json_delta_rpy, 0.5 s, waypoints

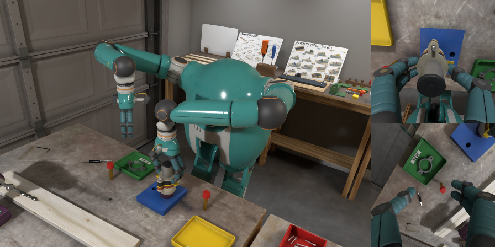R 414 -187 202, 0 0 -100, 74 67 0, 67, tips 0 -43 146, 12 42 147, -12 42 146. L 454 27 114, 0 2 -100, -2 -100 -2, 50, tips 0 34 145, 12 -34 146, -12 -33 146. Base. Camera 1101 511 721, -75 -48 -45, -56 83 4

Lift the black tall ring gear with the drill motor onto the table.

{"right": {"position": {"x": -0.1, "y": 0.0, "z": 0.1}, "grip": 0.54, "thumb": {"thumb_x": 0.0, "thumb_y": -0.3, "thumb_z": 0.0}, "index": {"index_x": 0.0, "index_y": 0.4, "index_z": 0.0}, "middle": {"middle_x": 0.0, "middle_y": 0.1, "middle_z": 0.6}}, "left": {"position": {"x": -0.7, "y": 1.1, "z": 34.5}, "grip": 0.28, "thumb": {"thumb_x": 0.0, "thumb_y": -22.0, "thumb_z": -6.0}, "index": {"index_x": 0.0, "index_y": 18.6, "index_z": -3.8}, "middle": {"middle_x": 0.0, "middle_y": 17.6, "middle_z": -3.8}}, "base": {"forward": -0.1, "left": -0.1, "turn_left": 0.0}}
